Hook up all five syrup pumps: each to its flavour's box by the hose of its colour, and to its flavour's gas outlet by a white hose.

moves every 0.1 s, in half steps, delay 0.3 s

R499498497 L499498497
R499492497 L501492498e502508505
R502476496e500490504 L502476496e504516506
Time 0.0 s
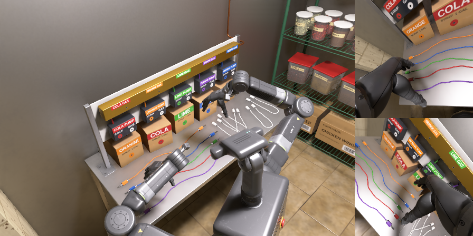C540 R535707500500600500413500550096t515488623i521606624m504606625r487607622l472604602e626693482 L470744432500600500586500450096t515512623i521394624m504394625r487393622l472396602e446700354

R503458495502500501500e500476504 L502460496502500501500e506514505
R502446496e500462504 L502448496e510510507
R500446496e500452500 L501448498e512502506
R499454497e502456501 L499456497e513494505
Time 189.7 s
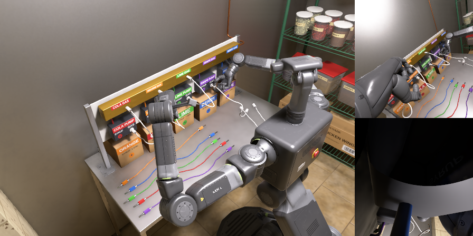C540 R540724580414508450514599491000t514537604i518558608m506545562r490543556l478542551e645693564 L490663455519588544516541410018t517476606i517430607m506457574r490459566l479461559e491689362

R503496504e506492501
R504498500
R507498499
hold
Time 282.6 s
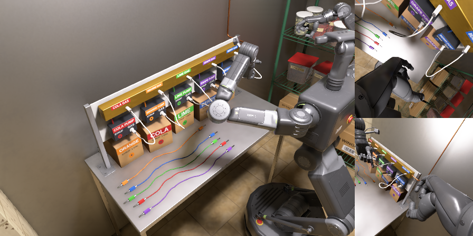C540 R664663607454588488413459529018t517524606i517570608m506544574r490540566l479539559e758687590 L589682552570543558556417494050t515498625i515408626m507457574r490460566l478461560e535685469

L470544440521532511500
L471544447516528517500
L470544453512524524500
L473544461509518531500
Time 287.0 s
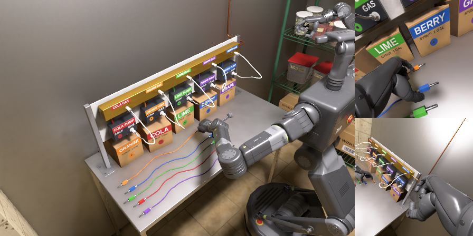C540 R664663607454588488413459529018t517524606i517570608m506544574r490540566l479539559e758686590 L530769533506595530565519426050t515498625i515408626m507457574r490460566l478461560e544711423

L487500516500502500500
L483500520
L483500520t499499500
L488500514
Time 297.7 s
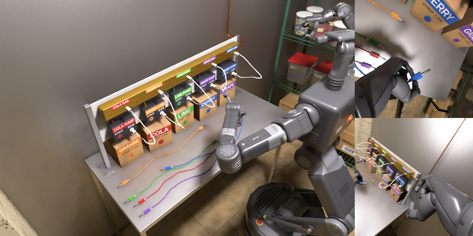C540 R664663607454588488413459529018t517524606i517570608m506544574r490540566l479539559e758686590 L578745535575542550557421480004t519467606i519441608m507455563r490457556l478458551e541709429

L524478532496476469500
L524476537499476468500
L525476540499476468500e493514535
L522474545499476468500
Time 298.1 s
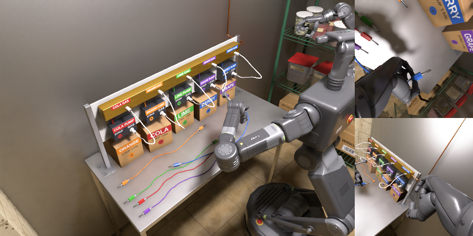C540 R664663607454588488413459529018t517524606i517570608m506544574r490540566l479539559e758686590 L584740541574527562541409491004t518467606i519441608m507455563r490457556l478458551e540712433

L519472555497478471500
L513468570497482476500
L504466583498488486500
L493468588499494493500
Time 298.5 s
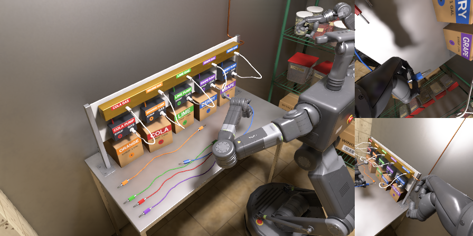C540 R664663607454588488413459529018t517524606i517570608m506544574r490540566l479539559e758687590 L589734551565510576517401499004t518467606i519441608m507455563r490457556l478458551e539716441

L482474587
L472480580
L465486572t501494496
L460490565
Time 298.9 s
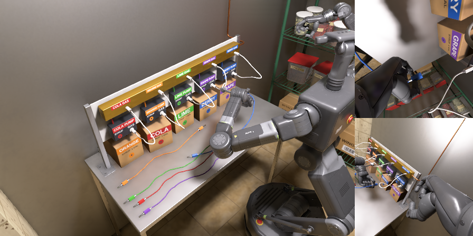C540 R664663607454588488413459529018t517524606i517570608m506544574r490540566l479539559e758687590 L590727568558504581505400501004t518467606i519441608m507455563r490457556l478458551e538720459

L460492556
L464496544t500495497
L472498533
L486498515
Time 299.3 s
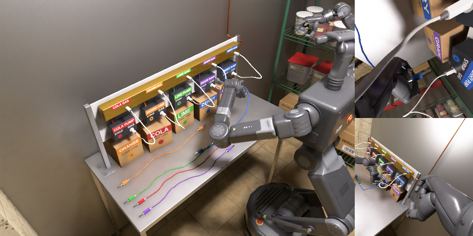C540 R664663607454588488413459529018t517524606i517570608m506544574r490540566l479539559e758687590 L584724584558504581504400501004t519467606i519441608m507455563r490457556l478458551e539719473

hold
L499498497
hold
hold
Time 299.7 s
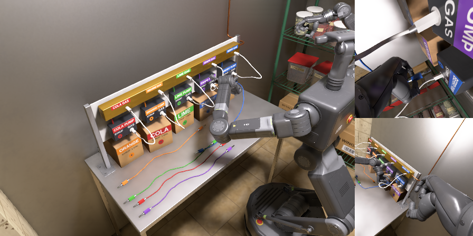C540 R664663607454588488413459529018t517524606i517570608m506544574r490540566l479539559e758687590 L578724591558504581504400501004t518467606i519441608m507455563r490457556l478458551e541719479

hold
hold
L498498495
hold
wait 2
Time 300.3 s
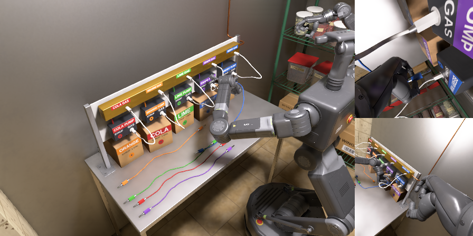C540 R664663607454588488413459529018t517524606i517570608m506544574r490540566l479539559e758687590 L578724591558504581505400501004t518467606i519441608m507455563r490457556l478458551e541719479

L494498508500502500500
L486500518e502492517
L483500520500502500500
L485498517500502500500
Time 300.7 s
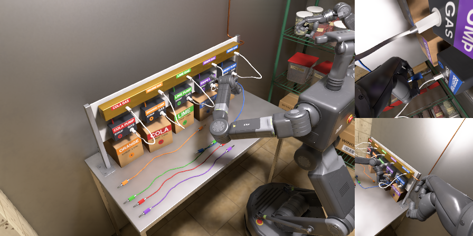C540 R664663607454588488413459529018t517524606i517570608m506544574r490540566l479539559e758687590 L578724591558504581505400501004t518467606i519441608m507455563r490457556l478458551e540719478

L487498511
L491498509
L492498507
L493498505
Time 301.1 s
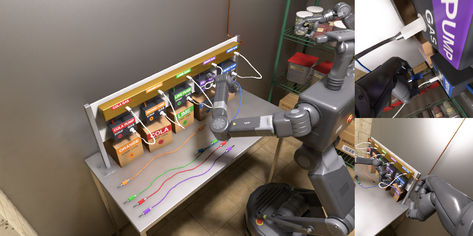C540 R664663607454588488413459529018t517524606i517570608m506544574r490540566l479539559e758686590 L575724595560504580505400501004t518467606i519441608m507455563r490457556l478458551e541718482

L493498505
L493498505
L494498504
L494498504
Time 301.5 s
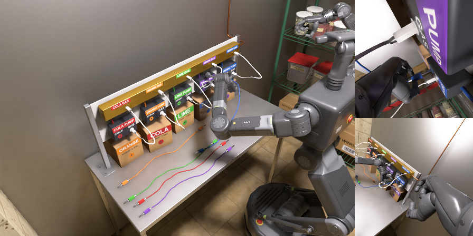C540 R664663607454588488413459529018t517524606i517570608m506544574r490540566l479539559e758686590 L574724597560504580505400501004t518467606i519441608m507455563r490457556l478458551e542718483

hold
hold
hold
L496496503t500493496i501508496
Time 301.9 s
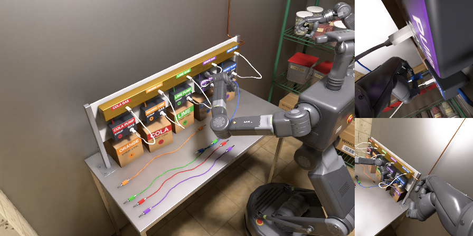C540 R664663607454588488413459529018t517524606i517570608m506544574r490540566l479539559e758686590 L573724598560504580505400501004t518467606i519441608m507455563r490457556l478458551e542718485

L492494507t501489494i502512494m500500501
L491492509t501489493i502512493
L488494510t502486492i503515492
L485494512t502483490i503518490
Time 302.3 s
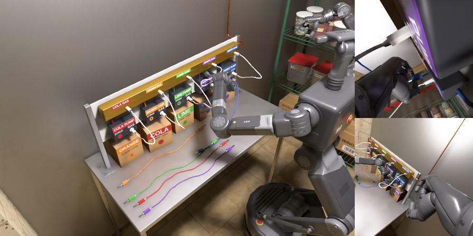C540 R664663607454588488413459529018t517524606i517570608m506544574r490540566l479539559e758686590 L572724599560504580505400502004t518467606i518441608m507455563r490457556l478458551e542717485

L481496515t502481489i504520489m500500499
L479494519t503479487i505522486
L478494520t504477485i505525483
L477492518t505475484i507526481
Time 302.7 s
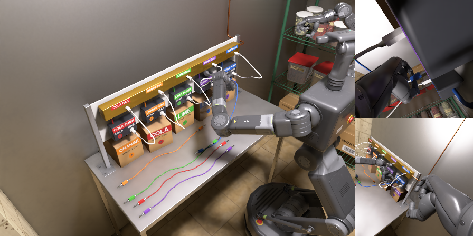C540 R665662607454588488413459529018t517524606i517570608m506544574r490540566l479539559e758686590 L572723600560504580505400502003t517466605i518441608m507455563r490457556l478458551e543717487

L475492518t505476484i506526480
Lt505476485
hold
hold
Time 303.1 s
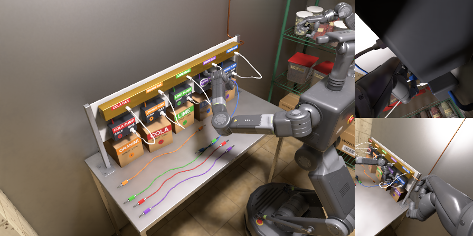C540 R665662606454588488414459529018t517524606i517570608m506544574r490540566l479539559e758686590 L571723602560504580504400502002t516464604i518440608m507455562r490457556l478458551e543717489

hold
hold
L476492517
L472492519
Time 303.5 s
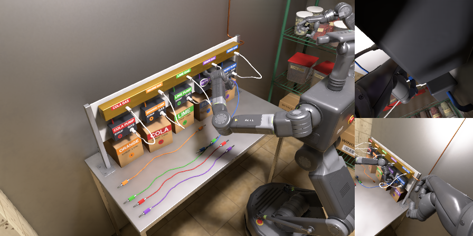C540 R665662606454588488414459529018t517524606i517570608m506544574r490540566l479539559e758686590 L570723602560504580504400503001t514464604i518440608m507455562r490457556l478458551e544716490

L471492521
L474492520
hold
L479492510
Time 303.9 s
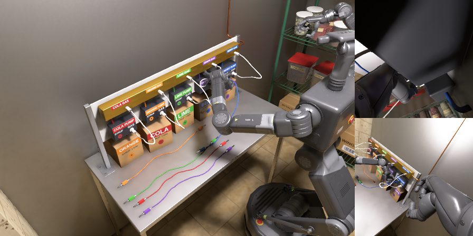C540 R665662606454588488414459529018t517524606i517570608m506544574r490540566l479539559e758686590 L569723604560504580504400503001t514463604i518439608m507455562r490457556l478458551e544716490

hold
hold
hold
L487494504
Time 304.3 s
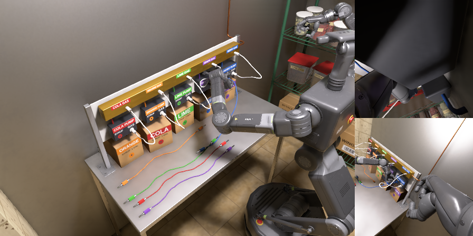C540 R665662606454588488414459529018t517524606i517570608m506544574r490540566l479539559e758686590 L568723605560504580504400503001t513463604i518439608m507455562r490457556l478458551e544716492

L492496498
L496496494502500501500
L497498492
L497498492
hold
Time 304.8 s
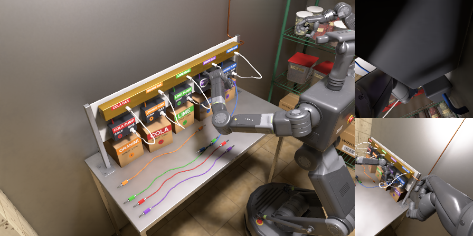C540 R664663607454588488413459529018t517524606i517570608m506544574r490540566l479539559e758686590 L569723604559504580504400502001t515463604i518440608m507455562r490457556l478458551e544716491

hold
hold
L499498493
hold
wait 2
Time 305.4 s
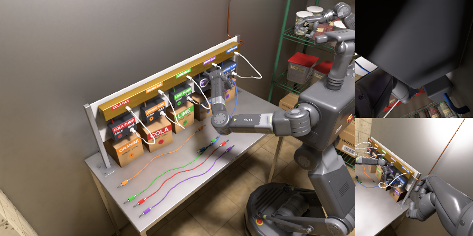C540 R664663607454588488413459529018t517524606i517570608m506544574r490540566l479539559e758686590 L569723604560504580504400502001t516464604i518440608m507455562r490457556l478458551e543717490

L498498495t503488493i503516491
L499498497t499500500i500501500
Lt500501500i500499500
Lt500501500i500499500
L499500493t500502499i500499499
L498498486t500503500i500499499
L495498475t501510501i500493499m500501504r500502504l501502502
L495498466t501510502i499491499m500501506r500501503l500501503
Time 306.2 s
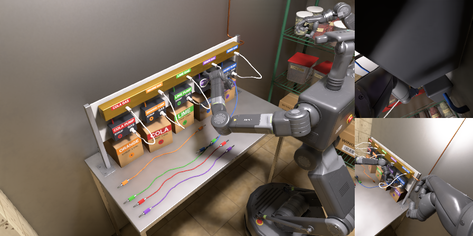C540 R664663607454588488413459529018t517524606i517570608m506544574r490540566l479539559e758686590 L569723604560504580504400502004t515465605i518437609m507455562r490457556l478458551e544717490

R496500491496504495500 L499498459t501506501i499494499m500500506r500502507l501502506
R492506485492506489500 L505496455i499499500m500500506r500501504l500501504e487498460
R482518470489510483500 L514496455t501500500i500501500m499500505r500500504
R472530454486514479500 L524498458m499501504r500500502l500500502
